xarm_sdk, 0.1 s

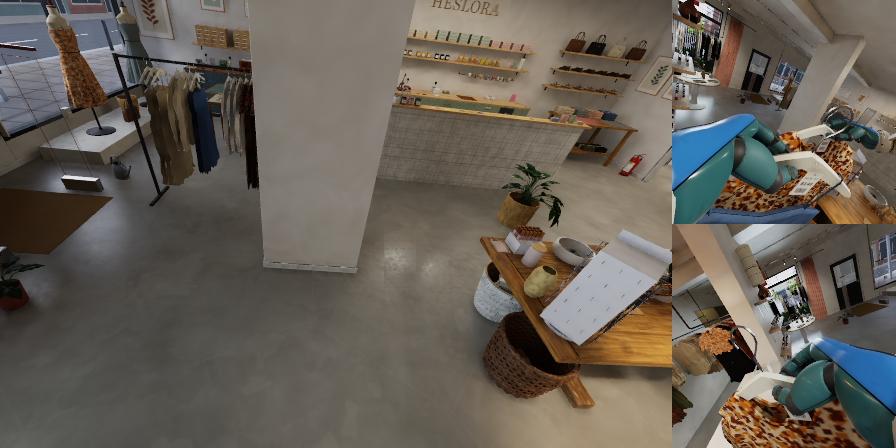R 543 -130 1725, 0 91 -42, 100 0 0, 7, tips 16 43 121, 20 65 125, 4 66 124. L 439 54 1726, 0 -91 -42, -100 0 1, 1, tips 15 -37 123, 21 -54 125, 6 -51 124. Base. Camera 2094 243 2126, 17 -78 -61, -95 -29 11
right.set_servo_cartesian([543.5, -129.9, 1725.4, -179.6, -65.0, 89.5])
right.set_gripper_position(65)
right.move_thumb(16.4, 43.3, 120.9)
right.move_index(19.6, 65.3, 125.0)
right.move_middle(3.6, 66.0, 123.8)
left.set_servo_cartesian([438.6, 53.6, 1726.0, 179.3, -65.1, -89.2])
left.set_gripper_position(6)
left.move_thumb(15.0, -36.7, 123.0)
left.move_index(21.4, -53.8, 124.7)
left.move_middle(6.4, -50.9, 124.0)
base.move(0.0, 0.0, 0.0)

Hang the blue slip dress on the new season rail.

right.set_servo_cartesian([541.6, -128.3, 1726.6, -179.7, -64.9, 89.6])
right.set_gripper_position(0)
right.move_thumb(21.1, 66.3, 108.9)
right.move_index(19.8, 43.3, 116.7)
right.move_middle(4.0, 58.8, 121.0)
left.set_servo_cartesian([436.7, 55.4, 1727.0, 180.0, -65.0, -89.9])
left.set_gripper_position(0)
left.move_thumb(14.2, -63.1, 110.9)
left.move_index(19.1, -31.4, 112.9)
left.move_middle(5.4, -40.9, 118.0)
base.move(9.8, -47.1, -0.9)
